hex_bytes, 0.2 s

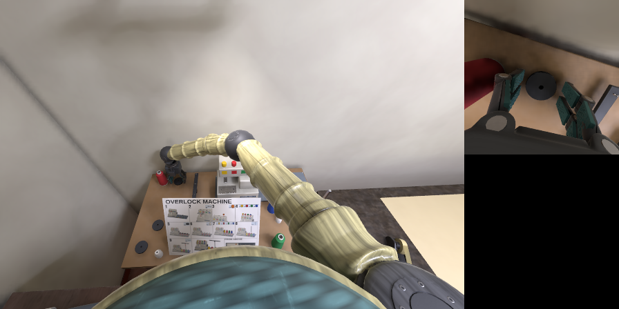R -344 897 649, 0 100 0, 100 0 5, 72. Base. Head -13 46. Camera 922, 0 72 70, 100 0 0

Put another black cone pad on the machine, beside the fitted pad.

8037FF8358008008005C7800800800800800
